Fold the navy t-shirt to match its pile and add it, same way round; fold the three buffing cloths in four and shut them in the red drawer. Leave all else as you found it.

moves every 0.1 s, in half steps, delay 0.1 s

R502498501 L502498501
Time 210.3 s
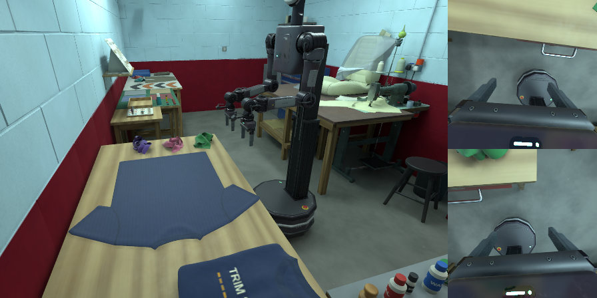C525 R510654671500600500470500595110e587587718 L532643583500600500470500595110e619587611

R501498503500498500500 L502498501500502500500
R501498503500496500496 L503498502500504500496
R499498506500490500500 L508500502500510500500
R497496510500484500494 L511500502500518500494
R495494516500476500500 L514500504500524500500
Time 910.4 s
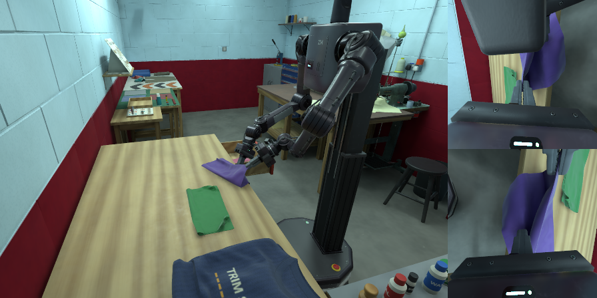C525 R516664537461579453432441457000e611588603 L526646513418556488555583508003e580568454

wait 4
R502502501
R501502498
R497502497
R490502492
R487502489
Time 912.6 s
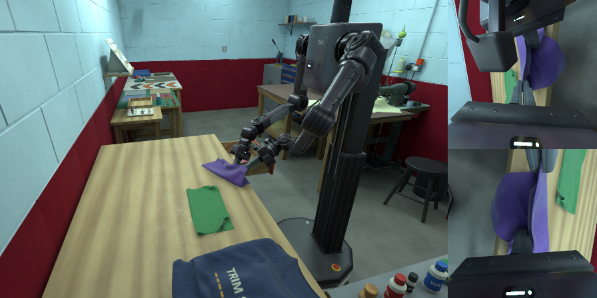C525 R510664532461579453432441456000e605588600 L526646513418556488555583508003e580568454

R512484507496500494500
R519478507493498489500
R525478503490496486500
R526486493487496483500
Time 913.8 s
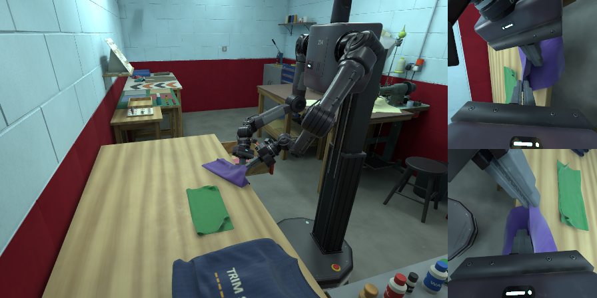C525 R521661522490575435418457463000e599588591 L526646513418556488555583508003e580568454

R505506487496498494500
R504502495
hold
hold
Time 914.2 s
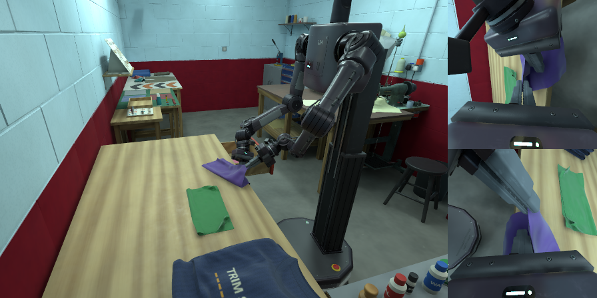C525 R522663518495573432416461464000e594587589 L526646513418556488555583508003e580568454

hold
hold
hold
R499500502
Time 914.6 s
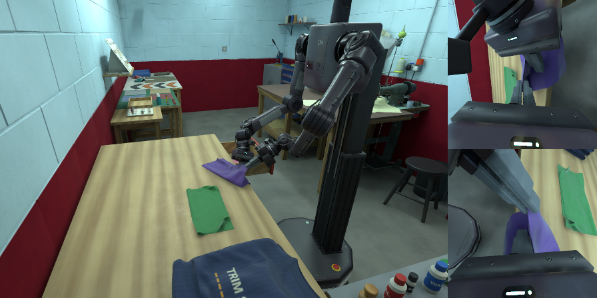C525 R522663519495573432416460464000e594587589 L526646513418556488555583508003e580568454

hold
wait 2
R502500501
R502502501
R502502501
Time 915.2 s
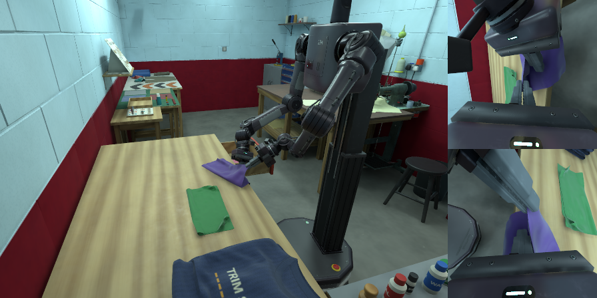C525 R521663519495573432416460464000e594587589 L526646513418556488555583508003e580568454

R502502501
R502504501
R502498501
hold
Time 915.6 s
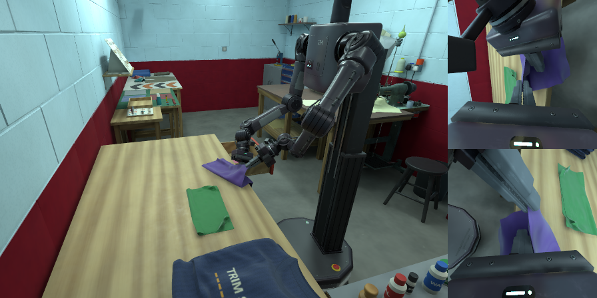C525 R521663519495573432416460464000e594587589 L526646513418556488555583508003e580568454

hold
hold
hold
hold
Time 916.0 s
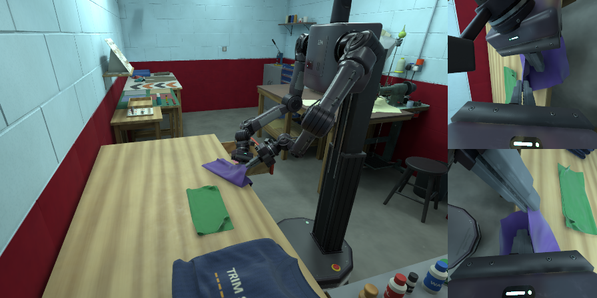C525 R521663519495573432416460464000e594587589 L526646513418556488555583508003e580568454

hold
hold
R502500501
R502502501
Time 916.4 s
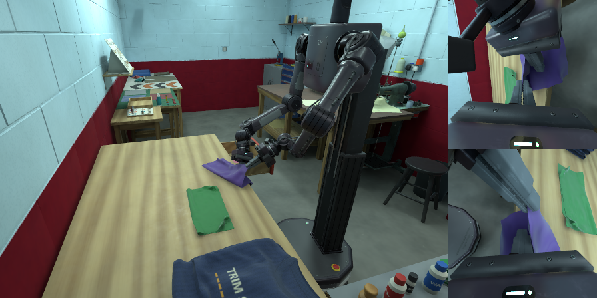C525 R521663519495573432416460464000e594587589 L526646513418556488555583508003e580568454

R498502499
R495502496
R492502493
R490500492
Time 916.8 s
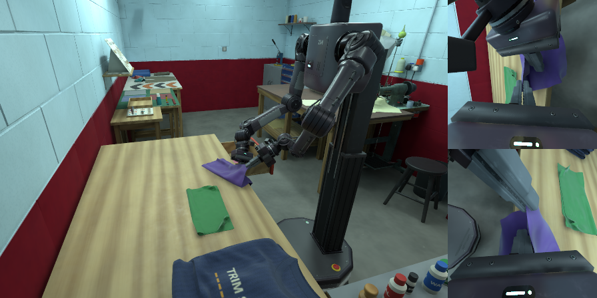C525 R521663518495573432416460464000e593587589 L526646513418556488555583508003e580568454

R486500491
R486502491
R486500491
R488500493
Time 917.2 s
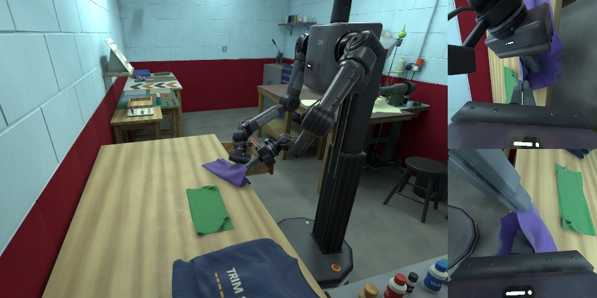C525 R518663516495573432416460464000e589586588 L526646513418556488555583508003e580568454

R489502494
R493502495
hold
R500500500
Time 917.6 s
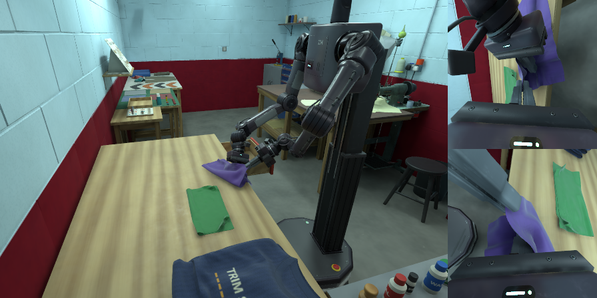C525 R515663515495573432416460464000e586585587 L526646513418556488555583508003e580568454

hold
hold
hold
hold
